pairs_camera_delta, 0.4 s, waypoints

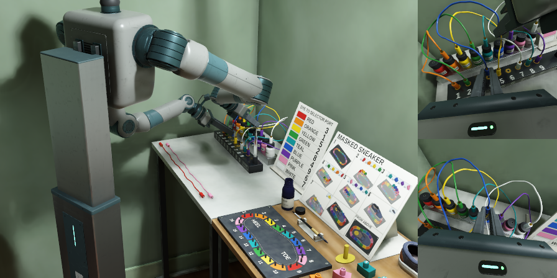R 211 -70 2367, 64 46 62, 52 33 -79, 12. L 101 -34 2426, 81 49 33, 14 39 -91, 12. Base. Camera 1813, -1 -92 -39

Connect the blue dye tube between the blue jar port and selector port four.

R: position x=+1 y=-3 z=+8 grip=-12 | L: position x=+0 y=+0 z=+0 rotation rx=+0.0 ry=+0.2 rz=-0.4 grip=-12 | base forward=+0 left=+0 turn_left=+0.0
